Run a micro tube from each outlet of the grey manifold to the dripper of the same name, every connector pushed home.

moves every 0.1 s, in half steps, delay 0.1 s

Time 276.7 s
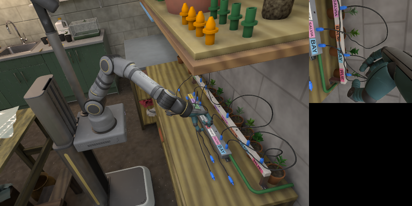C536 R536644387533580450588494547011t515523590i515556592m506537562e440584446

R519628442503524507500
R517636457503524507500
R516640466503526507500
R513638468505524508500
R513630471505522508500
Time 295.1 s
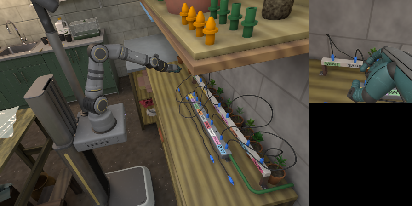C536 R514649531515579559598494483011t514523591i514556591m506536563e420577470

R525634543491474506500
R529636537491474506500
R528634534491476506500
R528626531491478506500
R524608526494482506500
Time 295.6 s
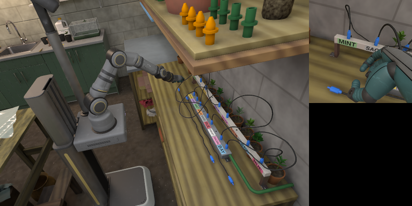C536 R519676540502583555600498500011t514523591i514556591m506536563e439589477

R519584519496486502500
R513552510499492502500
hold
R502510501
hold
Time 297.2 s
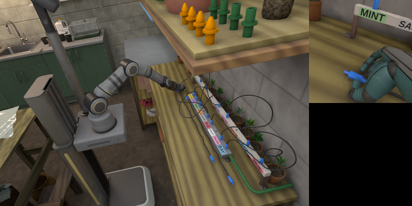C536 R521700552496585552600500508011t514523591i514556591m506536563e449610487

hold
hold
hold
hold
R502500497
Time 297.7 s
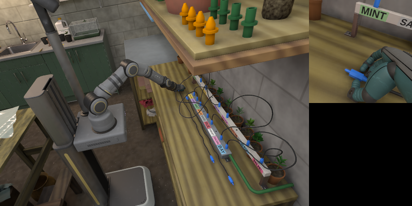C536 R520701552496585552600500508011t514523591i514556591m506536562e449611488

hold
hold
hold
hold
hold
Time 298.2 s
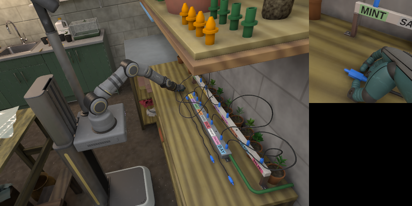C536 R521701552496585552600500508011t514523591i514556591m506536562e449611487

hold
R499498497504500500500t500501500i500499500
R498496499507498500500t500504500i500495500
hold
R498496499504498500500t500504500i500495500
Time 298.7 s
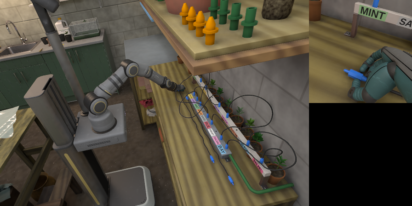C536 R521701552496584554600500508007t514525591i515554591m506536563e450611487

Ri500495500
R499500497502500501500t500502500i500495500
Rt500498500i500499500
R499498497t501506496i502494496m500500498
R499482497498498499500t502514492i503487491m500500497
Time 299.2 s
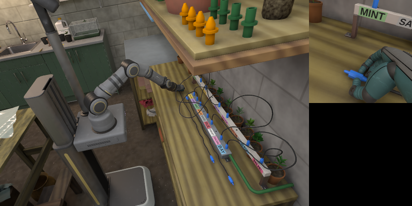C536 R520701552495583555600500509004t514526591i515549592m506536562e451611486

R499460494494496494500t503519488i504484488
R491438485487490487500t502517490i503484489m500500497
R478426470478484479500t502516492i503485491m500500497
R467428451474480474500t500511495i502489494
R456436438471478471500t500508497i501491496m500500497
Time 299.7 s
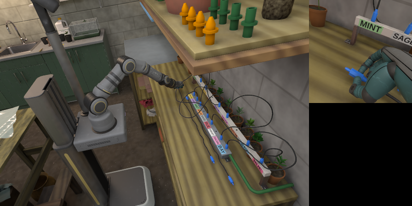C536 R518692549498588548599493515001t515528590i516548591m506536558e447604485

R452448426469476470500t501509496i501490495
R448454421469476470500t502511494i501488493m500500497
R450460418468476468500t502513493i503487491
R452464414468476468500t502515492i503485490
R458468411468476468500t502517490i504484488m500501499
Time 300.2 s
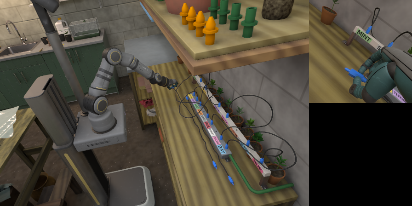C536 R509682534512595529592478534002t515528590i515548592m506536554e431590486

R466472406469476470500t502519489i504482487e440466487
R478478402468476471500m500501499
R486482400468476471500
R497486397467476470500
R506490398468476468500t501515492i503485490
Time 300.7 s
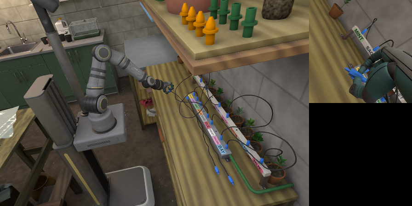C536 R503677515528595511578470554002t515528590i516548592m506538553e420583483

R512494397468476468500t501511494i502489493m500501499
R518494398468476468500t501508496i502491495e506502499
R524496400469476470500e515508507
R533496405469476470500i500491494
R548500414469476470500
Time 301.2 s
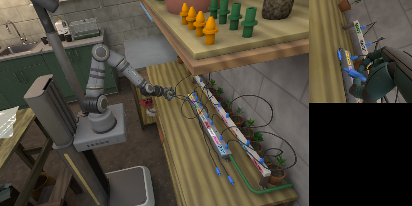C536 R507676494548588497561469573003t515528591i518548592m506538552e419582481

R566502428468476468500t501510495i501490494
R581504444468478468500t501512494i503488493
R590508461468478468500t501514493i501486492m500499501
R596510474469476470500t502516491i499485490
R599512484469476470500t503518490i503483488e567578532
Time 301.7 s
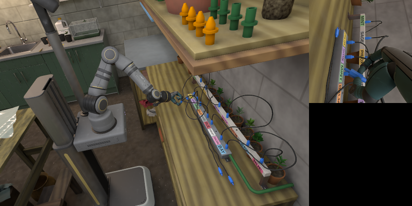C536 R521676482566574488542476588002t514528590i516548592m506538552e429590487

R600516486469476470500t503520488i504481486
R601520489468476468500t503521487
R599524488468476468500
R597528487469476470500i505480485
R587528488475480473500
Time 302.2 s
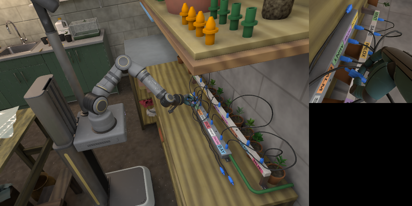C536 R542679479582555486522491597002t514528591i515548592m506538553e443606491

R572526490480484479500
R546518493488490485500
Rt503518490i504483488m500501499
Rt502514493i503487492
R504500498t501511495i502489494
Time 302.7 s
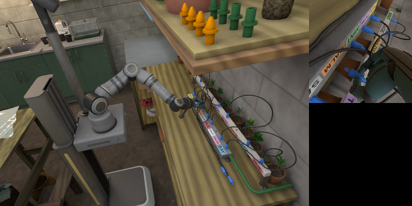C536 R553683477589544488513500599002t514528591i515548592m506538552e452617488

R501500498500500500500
R501500498
hold
hold
R501502498511504497500
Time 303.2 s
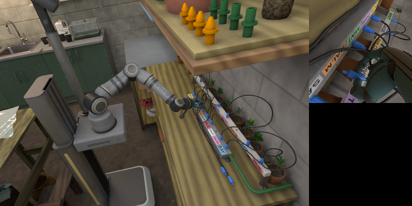C536 R553683477589544488513500599003t513527591i520547593m506538552e452618488

R504504498520510494500e506512499
R504506498529514492500
R504508498531514491500
R502508497533514492500
R502508497531514491500
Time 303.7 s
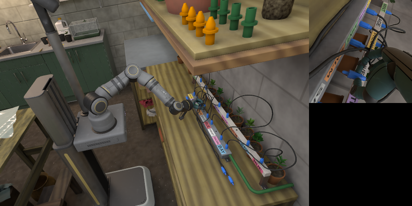C536 R554684477590541489519485597003t513527591i520547593m506538552e453619488

R502506497523510493500
hold
hold
hold
hold
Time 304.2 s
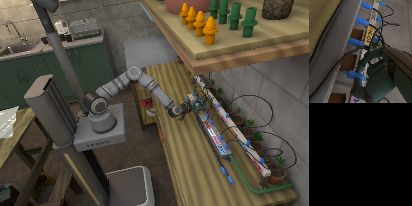C536 R554685477591539489523472593003t513527591i520547593m506538552e454621486

R500498500506504499500
R501498498511506497500
R500502500511506497500
R501508498508504498500
R500512500
R500514500
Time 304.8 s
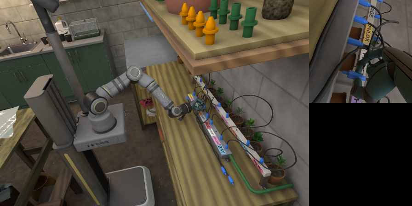C536 R554685477591539488526467591003t513527591i520547593m506538552e455621486

R497512501
R497510501
R496510500t503513494i498488493m500499501
R496510500t504515492i498487491
R497512501t505517490i500485489
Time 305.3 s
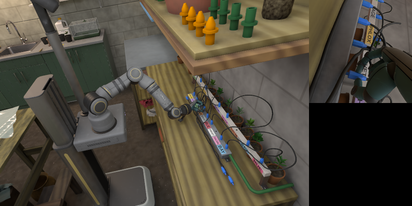C536 R554687477592538488526466591002t511528591i519547593m506538552e455623486

R499514502t506519489i502482487
Rt506520488i503481486
Rt507522486i504479484
hold
hold
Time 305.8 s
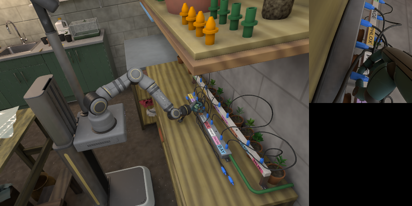C536 R553688477592538488526466591001t509528591i516547593m506537553e455623486

R500498500
R500490500
R501488498
R501490498
Rt507518490i503483488m500501499
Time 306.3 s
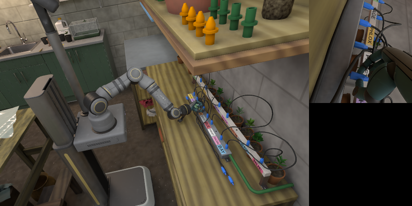C536 R553687477592539488526466591001t510528591i516547593m506537553e455623486

Rt505514493i502487492
Rt505512494i502489493
hold
hold
R500498500497496505500
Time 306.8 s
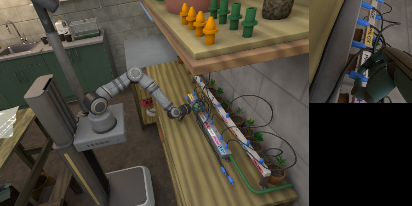C536 R553687477592538488526466591002t512528591i515547593m506538552e455622486

R500494500487492513500
R500492500480488521500
R501490498475484525500
R501490498474484526500
R502490497474484526500
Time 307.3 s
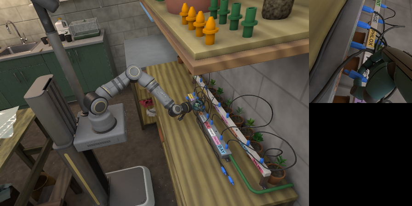C536 R553686477588546490523476594002t513528591i515547593m506538552e454619486

R501490498474484526500e496486500
R501490498474484526500
R501492498480486521500
hold
R501498498494496506500
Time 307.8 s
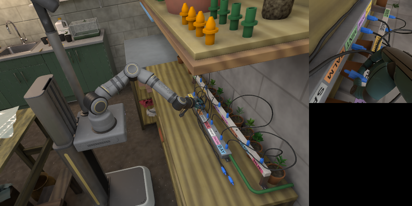C536 R553685477580559490514496599002t513528591i515547593m506538552e453616486

hold
hold
hold
R500502500503502488500
R497504501504504474500
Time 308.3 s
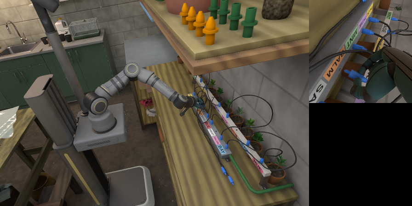C536 R553685477579561490513499599002t513528591i515547593m506538552e453616485

R497506501506506464500
R497508501504506463500
R499506497503506472500
R499502497
hold
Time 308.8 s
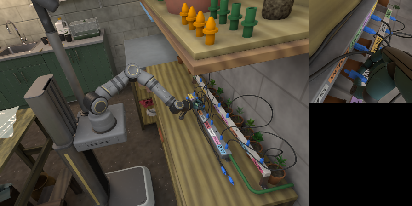C536 R553685477589543489515494599002t513528591i515547593m506538552e453619488

R500500500499500497500
hold
hold
R501502498501500498500
R502506497
R502512497
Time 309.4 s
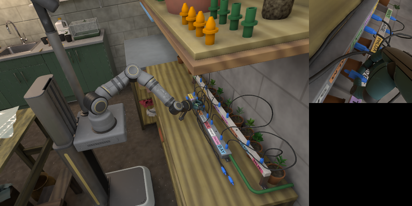C536 R553685478590541489515494599002t513528591i515547593m506538552e453619488

R502514497
R499518497
R499520497
R498518499t503513494i503488493m500499501
R499516497t504515493i503486491
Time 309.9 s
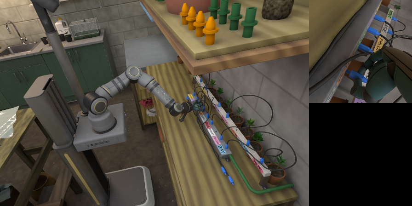C536 R553688477591540489515493599002t513528591i515547593m506538552e454621488

Rt505517491i504484489
Rt505519490i504482488
Rt505520488i504481486
Rt505522486i505479484
Rt506524484i506477481
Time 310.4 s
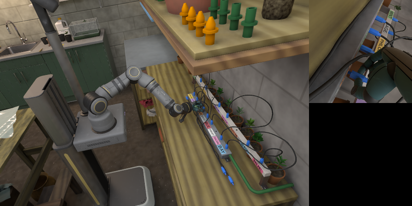C536 R553689477591540489515493599002t512528591i515547593m506537553e454622488

R504512498501502506500t507526482i506476479
R505516496504502509500
R505520496504500512500
R505524496504500512500
R503526495504500509500t507526482
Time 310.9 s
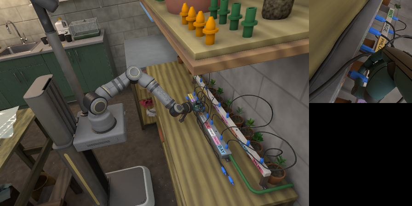C536 R553689477590543489516492598001t512529590i515548593m506537553e454622487

R503528495503500507500
R501528494502500504500
R501528494
hold
R500524493501502503500
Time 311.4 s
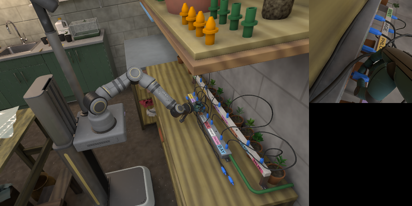C536 R554690477588546491516489598000t508530590i515548593m506537553e456622486

hold
hold
hold
R500512496
R499500497
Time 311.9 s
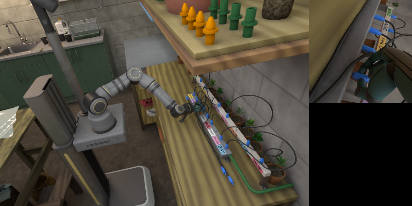C536 R554691477588546491516488598000t507530589i515548593m506537553e456622485

R498498499
hold
hold
hold
R501500498500500500500
hold
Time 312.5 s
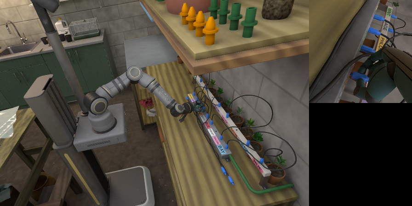C536 R554690477588547490517489598000t509530590i515548593m506537553e455621486

hold
hold
R501500498
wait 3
Ri506475479
Rt508522485i505478482m500500501
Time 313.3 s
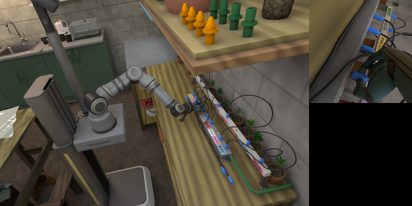C536 R554690477588547490517489598000t509530590i516548593m506537553e455621486

R498502499t507511495i502490492m500499504
Rt505498500i499504498m500498507
Rt505492502i499509499m500500505
Rt506491502i498510499m500500505
Rt504492501i498508499m499501504
Rt501498499i498506499m499500502
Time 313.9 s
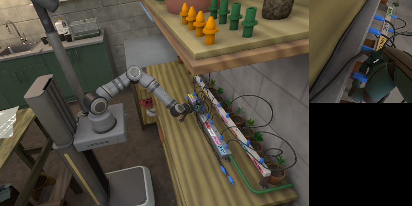C536 R553690477588547490517489598011t515522592i515556591m506536560e455621486

Ri499503500m500500502
hold
Rt499501500m500500502
R498494499i499499501
R496486500m500501501
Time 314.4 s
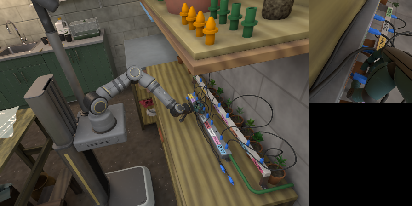C536 R554690477588547490517489598014t515522591i514560591m505536563e455621486

R496484500i500498501
Ri500498500m500500499
hold
hold
hold
R502486497500494507500t500502500i500496500
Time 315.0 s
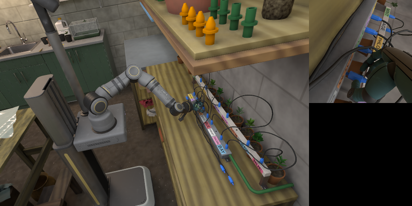C536 R553688478588547490517489598012t514522591i514557592m505536563e454620486

R503476495499490513500t500504500i501494500
R506474494499490513500
R505480496i501494500
Rt500502500i500494500
R504494498i500494500
